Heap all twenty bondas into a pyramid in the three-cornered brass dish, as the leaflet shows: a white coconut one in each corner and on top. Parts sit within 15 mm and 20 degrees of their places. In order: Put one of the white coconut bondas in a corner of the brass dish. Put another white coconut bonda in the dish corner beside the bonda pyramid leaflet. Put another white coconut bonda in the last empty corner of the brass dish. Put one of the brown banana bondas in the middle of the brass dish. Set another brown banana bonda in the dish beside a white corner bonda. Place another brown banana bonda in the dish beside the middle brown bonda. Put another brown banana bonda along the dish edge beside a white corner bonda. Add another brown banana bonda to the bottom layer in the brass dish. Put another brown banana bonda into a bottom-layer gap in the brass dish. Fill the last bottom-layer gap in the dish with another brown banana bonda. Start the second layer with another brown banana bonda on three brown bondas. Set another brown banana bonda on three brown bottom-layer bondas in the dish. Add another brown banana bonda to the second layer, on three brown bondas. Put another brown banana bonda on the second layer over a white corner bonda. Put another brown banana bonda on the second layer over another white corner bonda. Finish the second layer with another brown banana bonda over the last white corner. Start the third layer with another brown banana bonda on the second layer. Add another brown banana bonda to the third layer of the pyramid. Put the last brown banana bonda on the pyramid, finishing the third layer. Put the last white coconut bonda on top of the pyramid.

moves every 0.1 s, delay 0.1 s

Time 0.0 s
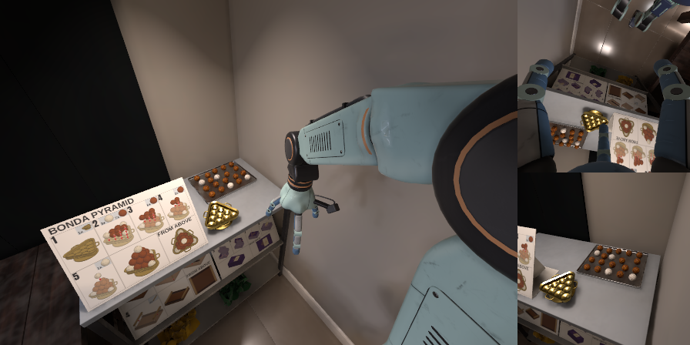C536 R525612344500600500411500455142t500418647i571541647m429541647e540511267

hold
B503498502
B510495506
B519490512
B529484519
B538479525
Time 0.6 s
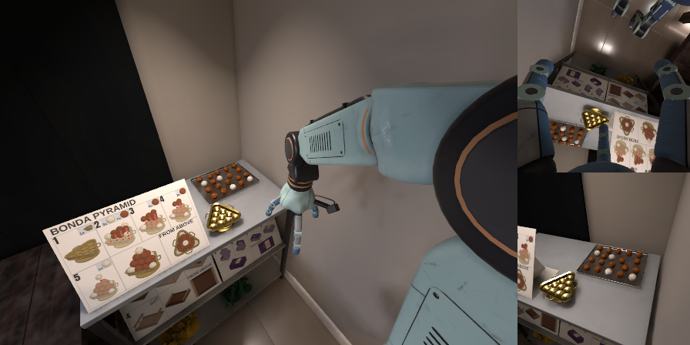C536 R525612344500600501411500455142t500418647i571541647m429541647e540511266

B544476529
B550473533
B553472535
B557470537
B559469539
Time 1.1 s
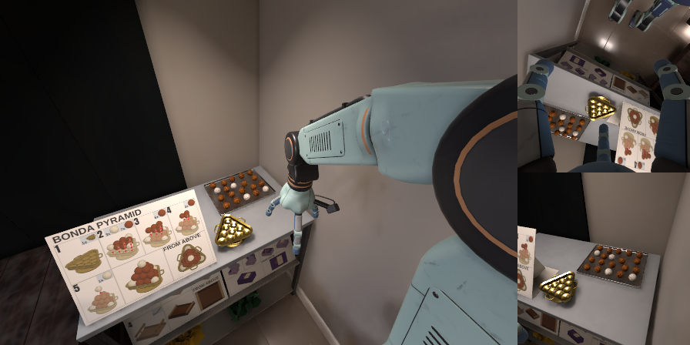C536 R525612344500600501411500455142t500418647i571541647m429541647e540511268

B558470538
B555471536
B552473534
B545476530
B538479525
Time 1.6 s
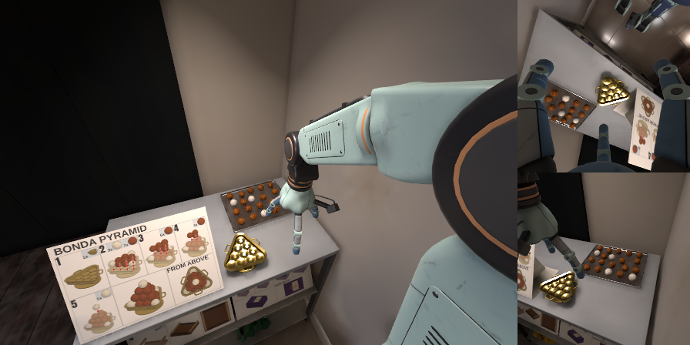C536 R525613343500600500411500455142t500418647i571541647m429541647e539511264

B530483520
B521489514
B512494509
hold
hold
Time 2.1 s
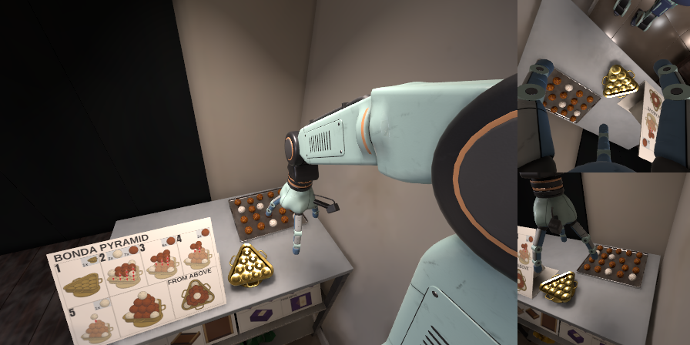C536 R525612344500600500411500455142t500418647i571541647m429541647e540511267

hold
hold
hold
hold
hold
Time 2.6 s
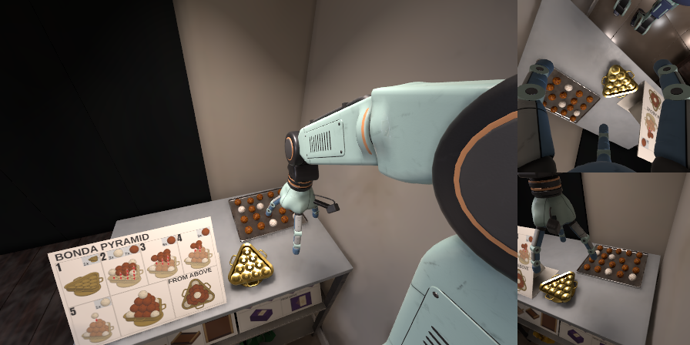C536 R525612344500600500411500455142t500418647i571541647m429541647e540511267

R499506507t500503500i497498500m503498500
R497513516t500512500i490494500m510494500
R496521527501502500500i490494500m510494500
R495528534501505501500t500510499i491495499m509495499
R494532538502508501500t500507499i491495499m509495499
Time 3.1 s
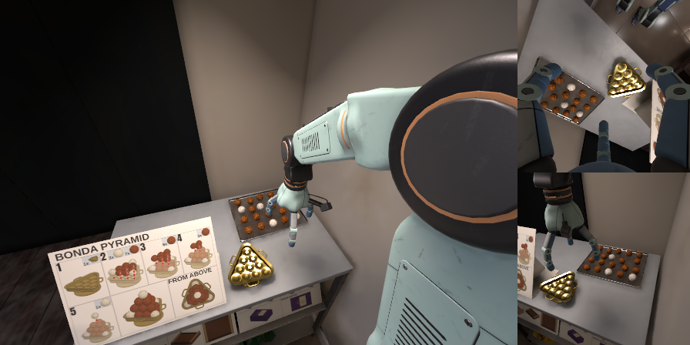C536 R523621354499600501409499458123t500430647i560535647m440535647e537514281

R493533540503511501500t500506500i490495500m510495500
R493534541504513501500t500506500i489494500m511494500
R494535541504515502500t500506500i489494500m511494500
R494535539505515502500t500507500i490494500m510494500
R494535539505514501500t500508500i490494500m510494500
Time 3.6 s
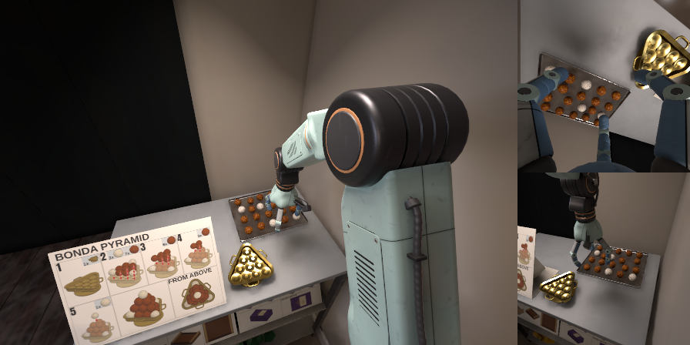C536 R520638374498600505402499479097t500439646i547527646m453527646e534523300

R493535538504513501500t500508500i490494500m510494500
R493536536503512502500t500509500i490494500m510494500
R494537533503509501500t500509500i490494500m510494500
R496534527503506501500t500511500i491494500m509494500
R497528519t500512500i496497500m504497500
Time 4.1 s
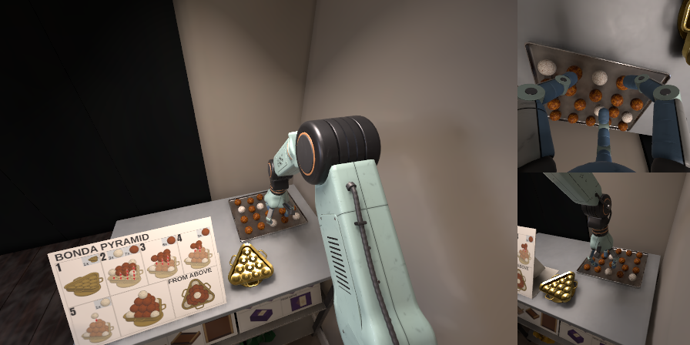C536 R517658394498599511400498500066t500452646i532519647m467519647e530539320

R499519510t500512500i496498500m504498500
R500511505i499500500m501500500
R500504501t500502500i493496499m507497499
Rt500504500i499499500m501499500
Ri497498499m503498499
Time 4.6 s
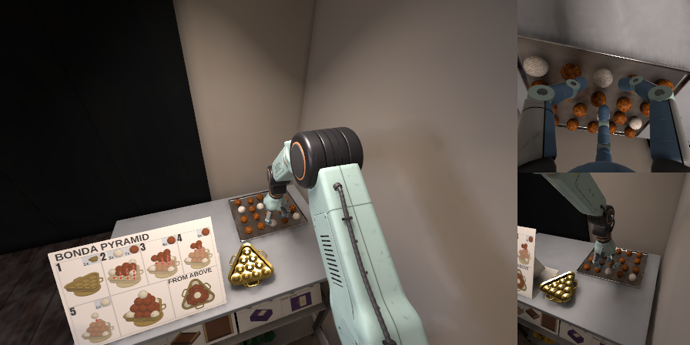C536 R516665398497599512400497501048t500465646i526515646m474515646e529546326

R500501500i502501500m498501500
R501508500
R503515499
R502518500
R500518501
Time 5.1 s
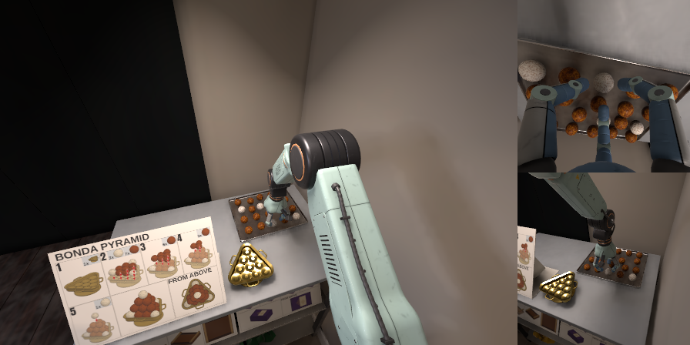C536 R517669398497599512400497501047t500468646i527515646m473516646e529548328

R499515502
R500510501
R500505501
hold
R500500500
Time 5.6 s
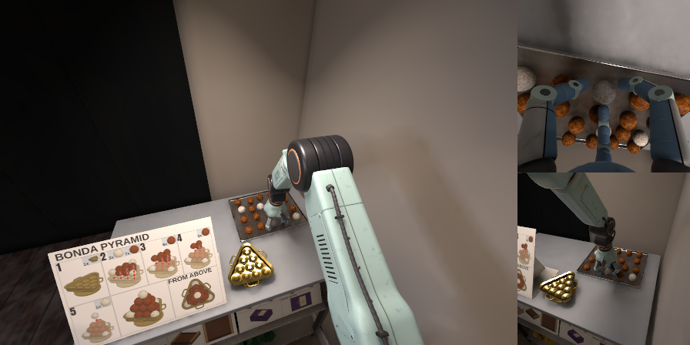C536 R517675399497599512400497501047t500468646i527515646m473516646e529552331

hold
Rt500505500i496498500m503498500
hold
Rt500505500m504498500
Rt500505500i496498500m504498500
Rt500505500
Rt500505500i497498500m503498500
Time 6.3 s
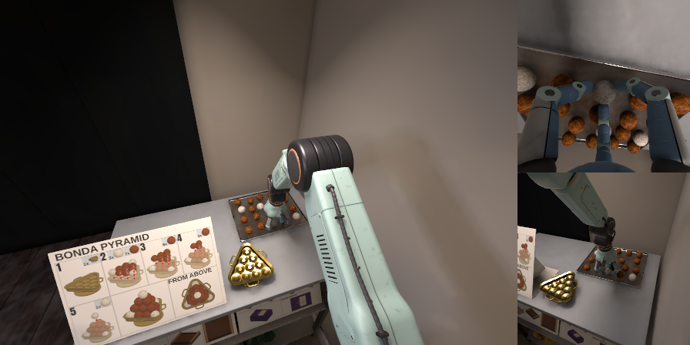C536 R517675399497599512400497501038t500474646i523513646m476514646e529552331

Rt500505500i497498500m503498500
Rt500499500i501500500m504498500
Rt500502499i497498499m502499499
Rt500506497i493496497m506496497
R500499500t500505498i495497498m503498498
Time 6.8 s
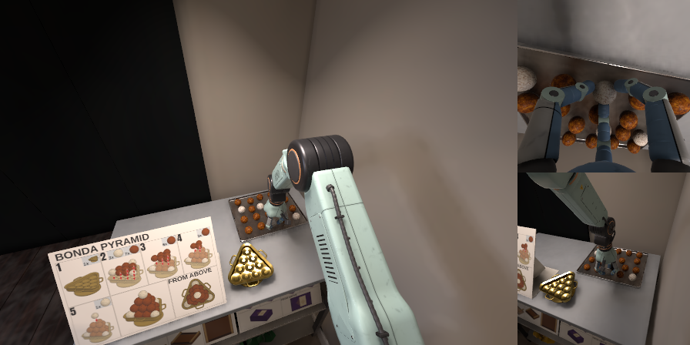C536 R517675399497599512400497501032t500477647i522512646m479512646e529552331

R500494500
R499489498
R494483491
R488479483499500499500
R480478473497501499500
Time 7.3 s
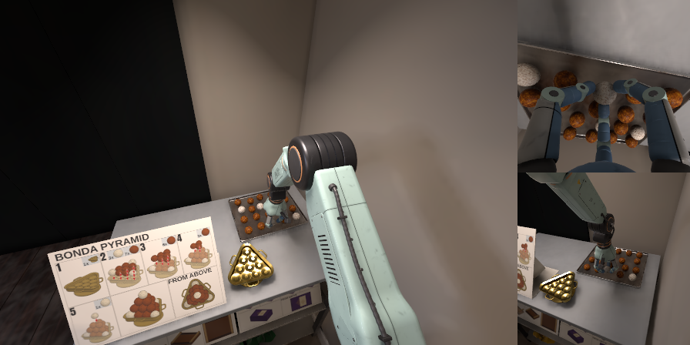C536 R515669396497599512400497501031t500478646i521512646m479512646e528546326

R474481466496501499500
R471485463495501499500i495498499m504497499
R471488461494501499500i495497498
R470491460494501499500t500505498i494497498m505497498
R471494461495501500500m505497498
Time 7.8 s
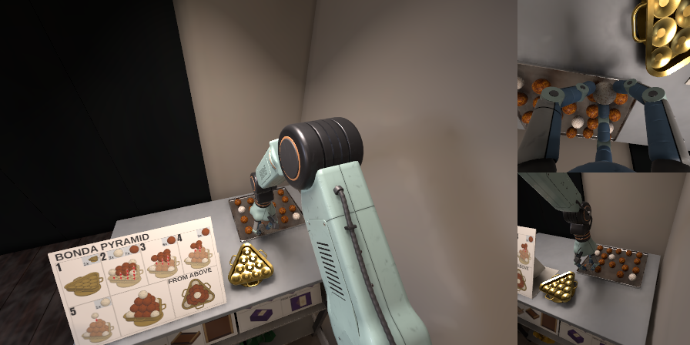C536 R501661377500600504400500503030t500478646i520512646m479512646e521537315

R474499466496500500500i495497498
R480503473
R487508482499500500500
R493509490
R498506496
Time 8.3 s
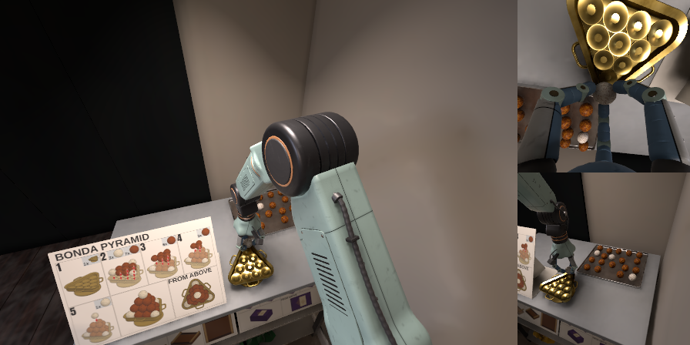C536 R489662362500600500400500504029t500479646i520512646m480512646e516535311

hold
hold
hold
R499504502
R499508503
